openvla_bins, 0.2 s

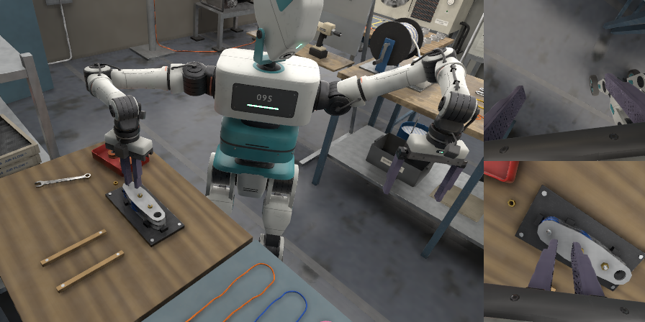R -335 64 1097, -10 79 61, 92 30 -24, 23. L 458 83 954, -9 79 61, -99 -14 3, 128. Base. Camera 845, 9 -79 -61

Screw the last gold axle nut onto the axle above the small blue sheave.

103 112 148 130 112 115 46 128 128 128 128 128 128 255 128 128 128
